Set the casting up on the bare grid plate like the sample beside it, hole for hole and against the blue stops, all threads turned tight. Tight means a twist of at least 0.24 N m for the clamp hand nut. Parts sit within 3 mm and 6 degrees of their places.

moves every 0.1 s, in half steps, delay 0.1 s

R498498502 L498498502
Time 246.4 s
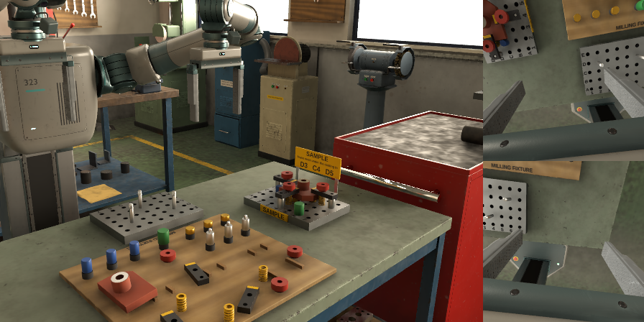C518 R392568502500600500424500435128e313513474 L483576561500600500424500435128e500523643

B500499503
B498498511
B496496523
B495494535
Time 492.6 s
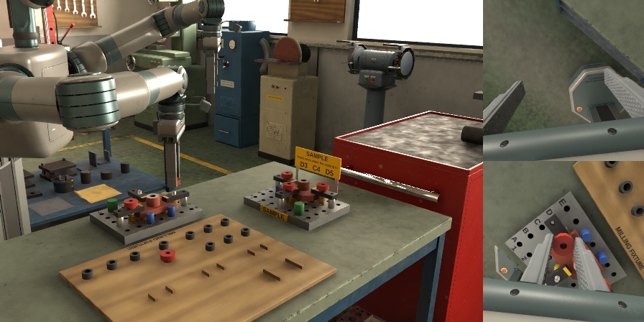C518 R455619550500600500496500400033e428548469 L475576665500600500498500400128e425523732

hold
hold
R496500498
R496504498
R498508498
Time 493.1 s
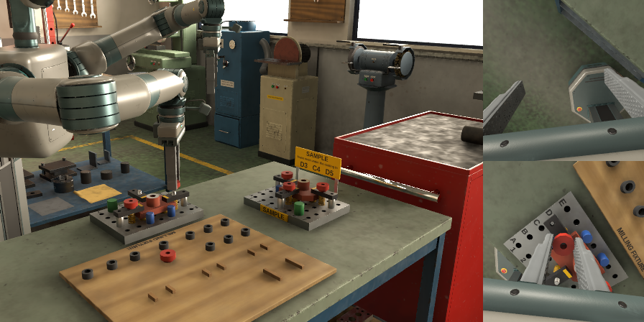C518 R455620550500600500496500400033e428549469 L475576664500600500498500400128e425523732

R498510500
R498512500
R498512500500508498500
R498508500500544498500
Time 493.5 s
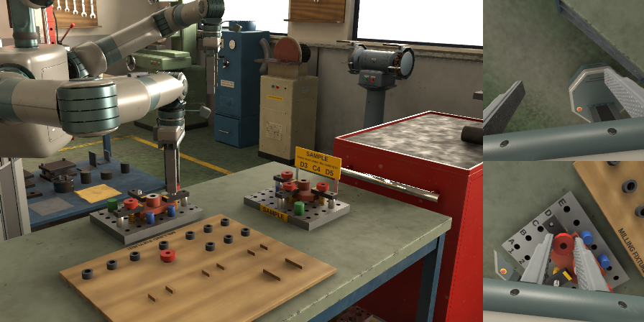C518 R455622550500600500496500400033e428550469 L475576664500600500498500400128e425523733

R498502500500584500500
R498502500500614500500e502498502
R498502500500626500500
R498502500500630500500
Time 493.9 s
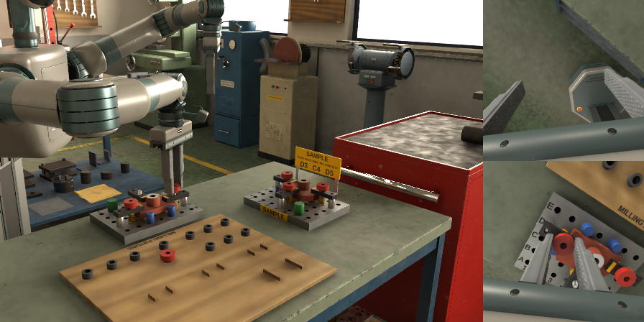C518 R455623550500600500450500414033e428551469 L475576664500600500498500400128e426523733

R498502500500630500500e502496504
R498502500500630500500
R498502500500630500500
R498502498500630500500e500494500
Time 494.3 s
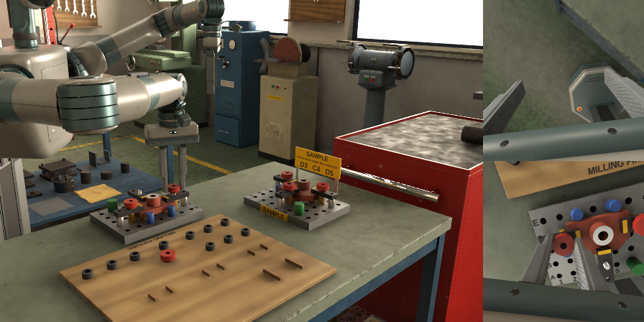C518 R455623550500600500404500474033e428550470 L475576664500600500498500400128e426523732

R498502498500630500500
R498502498500630500500
R498502498500630500500
R498502500500630500500e502498502
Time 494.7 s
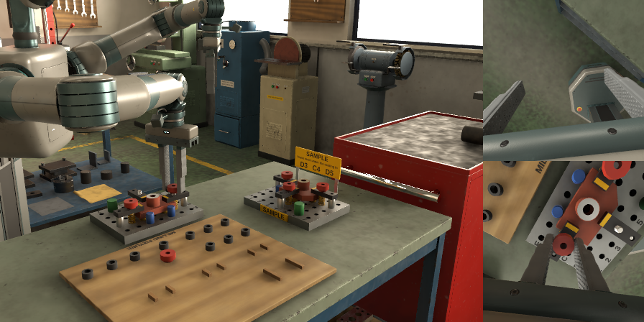C518 R455623550500600500413500549033e428549470 L475576665500600500498500400128e426523732

R498502500500630500500
R498502500500630500500
R498502500500630500500e502496504
R498502498500630500500
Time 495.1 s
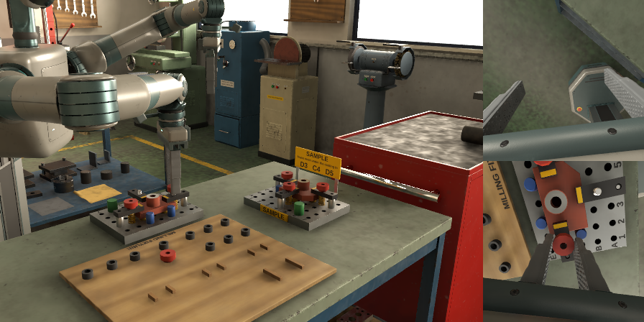C518 R455623550500600500472500596033e428548470 L475576664500600500498500400128e426523732

R498502498500630500500
R498502498500630500500e500498500
R498502498500630500500
R498502498500630500500e500490502
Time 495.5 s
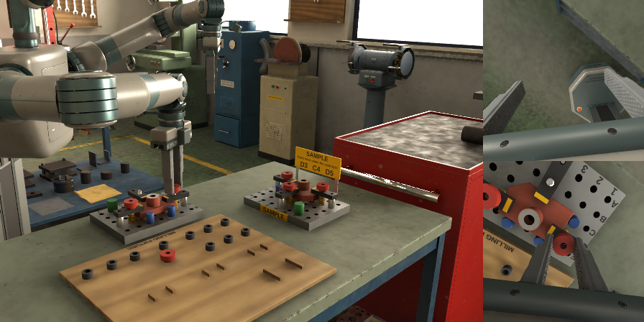C518 R455623550500600500547500588033e428547470 L475576665500600500498500400128e425523732

R498502500500630500500
R498502500500630500500
R498502500500624500500
R498502498500588500500
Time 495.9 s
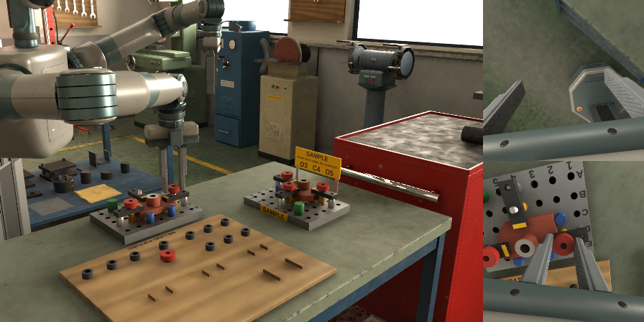C518 R455623550500600500595500530033e428546470 L475576665500600500498500400128e425523732

R498502498500546500500
hold
hold
hold
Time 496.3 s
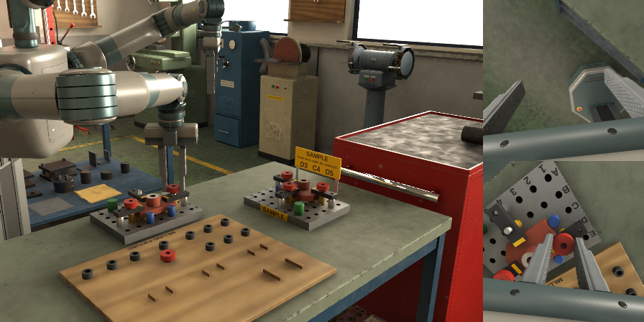C518 R455623550500600500600500501033e428546470 L475576665500600500498500400128e426523732

R498502498500500500510
R498502498500500500508
hold
hold
R496498500500492500500
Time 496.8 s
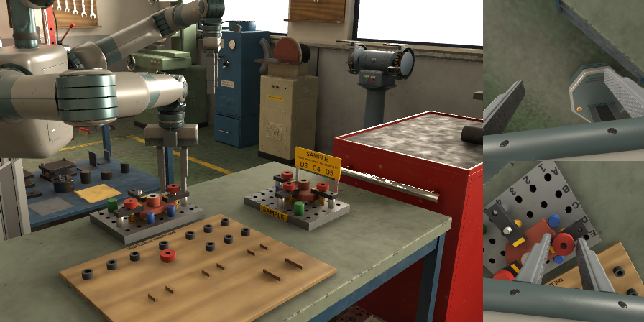C518 R455624550500600500600500501041e428546470 L475576664500600500498500400128e426523732

R498498502500454500500e502500500
R498498500500410500500
R498498500500378500500e502504500
R498498500500366500500
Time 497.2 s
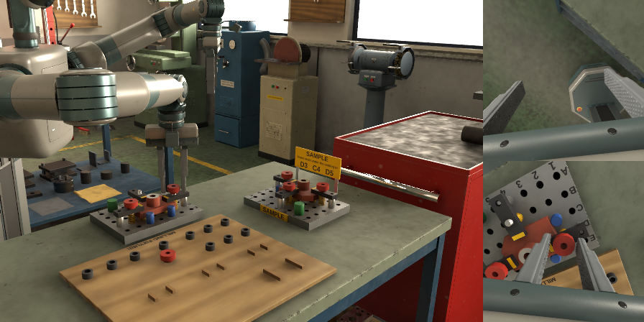C518 R455623550500600500597500524041e428546470 L475576664500600500498500400128e425523732

R498498500500362500500e502504500
R498498500500362498500
R498498500500362498500
R498498500500362500500e502506500
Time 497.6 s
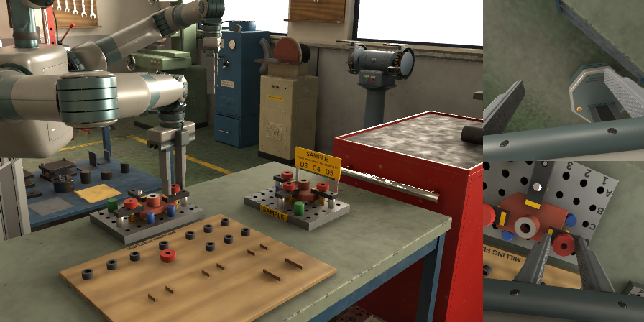C518 R455623550500600500549500587041e428547470 L475576664500600500498500400128e425523732

R498498500500362500500
R498498500500362500500
R498498500500362500500e502508500
R498498500500362500500
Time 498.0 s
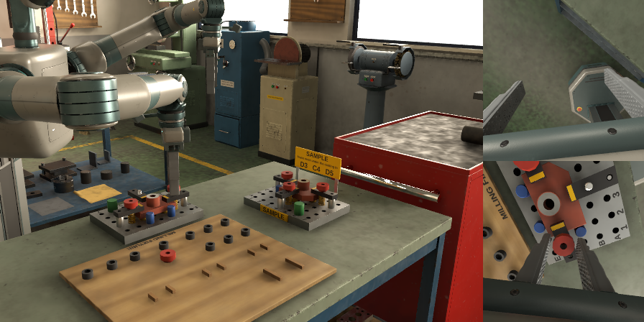C518 R455623550500600500469500595041e428548470 L475576664500600500498500400128e425523732

R498498500500362500500e502504502
R498498500500362500500
R498498498500362500500
R498498500500362500500e500504498
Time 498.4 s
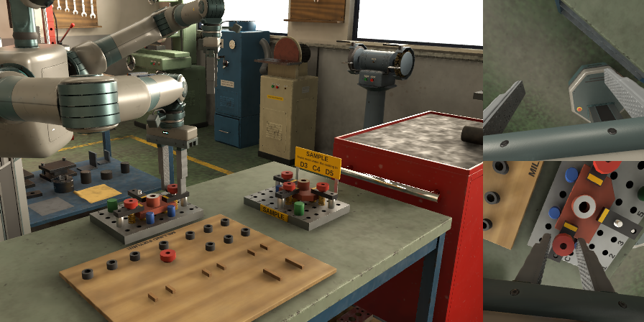C518 R455623550500600500409500541041e428549470 L475576664500600500498500400128e425523732

R498498500500362500500
R498498500500362500500
R498498500500362500500
R498498500500362500500e500504498
